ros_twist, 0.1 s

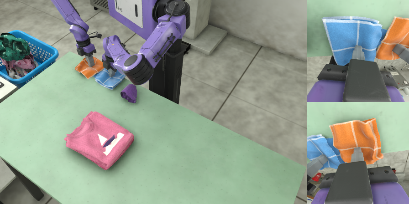R 289 -151 816, -2 18 -98, 12 -98 -18, 0. L 254 -16 816, 2 -18 -98, 12 -98 18, 0. Base. Camera 802 919 1835, -43 -48 -76, -74 67 0

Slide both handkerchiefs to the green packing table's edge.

right_twist: {linear: {x: -0.031, y: 0.001, z: 0.004}, angular: {x: 0.03, y: -0.02, z: -0.02}}
right_gripper: {position: 0.000}
left_twist: {linear: {x: -0.025, y: 0.007, z: 0.000}, angular: {x: 0.00, y: 0.00, z: 0.00}}
left_gripper: {position: 0.000}
cmd_vel: {linear: {x: 0.000, y: 0.000}, angular: {z: 0.00}}
